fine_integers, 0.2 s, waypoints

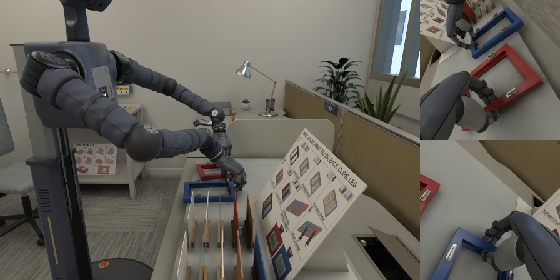R 565 12 53, 0 0 -100, 100 7 0, 11, tips 14 33 124, 24 59 125, 6 61 125, -10 43 56, -22 42 51. L 495 257 52, 1 -1 -100, -29 96 -1, 14, tips 16 -34 124, 23 -61 125, 6 -64 126, -10 -43 56, -22 -42 51. Base. Camera 600 -990 541, -11 95 -29, 99 11 -1
56520,1197,5311,21429,22971,34,1138,1400,3338,12383,2414,5902,12519,642,6051,12512,-988,4307,5567,-2181,4160,5059,49527,25744,5216,-4621,31034,-184,1388,1568,-3367,12376,2324,-6139,12544,640,-6371,12564,-1045,-4261,5596,-2183,-4193,5057,0,0,0

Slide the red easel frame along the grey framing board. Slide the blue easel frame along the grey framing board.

56428,1306,5694,21463,22959,32,1207,1400,3238,12383,2414,6102,12519,542,6151,12512,-1000,4333,5556,-2143,4161,5052,48775,27238,5197,-2035,31313,-54,0,1670,-6169,11180,2127,-4642,11944,556,-4574,11664,-1067,-4292,5586,-2139,-4192,5045,0,0,-2
